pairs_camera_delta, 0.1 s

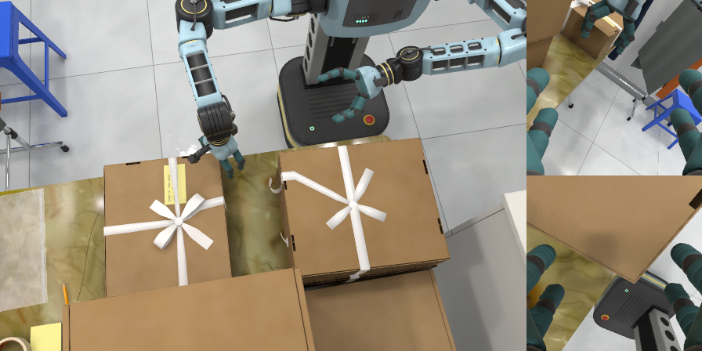R -108 -50 1195, -1 34 94, -65 -72 25, 87, tips 19 -52 131, 19 51 131, -19 52 131, -19 -52 131. L 176 -201 1162, -92 40 4, -40 -89 -24, 98, tips 19 57 131, 19 -57 131, -19 -57 131, -19 57 131. Camera 1185, 1 -33 -94

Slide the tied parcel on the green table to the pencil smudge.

R: position x=+12 y=-31 z=-42 rotation rx=+0.3 ry=+0.1 rz=-0.1 grip=+1 thumb thumb_x=+0 thumb_y=+1 thumb_z=+0 index index_x=+0 index_y=+1 index_z=+0 middle middle_x=+0 middle_y=+0 middle_z=+0 ring ring_x=+0 ring_y=+0 ring_z=+0 | L: position x=+0 y=+0 z=+0 grip=+1 thumb thumb_x=+0 thumb_y=+0 thumb_z=+0 index index_x=+0 index_y=+1 index_z=+1 middle middle_x=+0 middle_y=+0 middle_z=+0 ring ring_x=+0 ring_y=+0 ring_z=+0
